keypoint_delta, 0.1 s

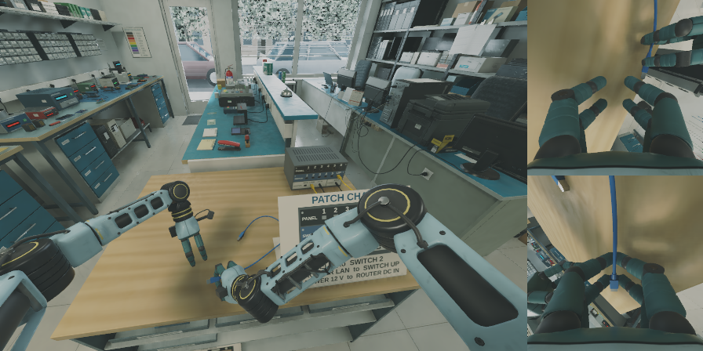R -124 587 257, -52 70 49, 22 66 -71, 0, tips 19 -5 129, 19 3 130, -19 10 130, -19 -13 131. L -213 561 309, 27 84 -47, 43 -54 -72, 23, tips 19 20 131, 19 -19 131, -19 -19 131, -19 19 131. Base. Camera 1468, 0 60 80, 100 0 0

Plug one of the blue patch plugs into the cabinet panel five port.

R500500500t500529478i500458458m500458462r500545461 L514494508503521533486513539i500500500m500500500r500500500 B500500500
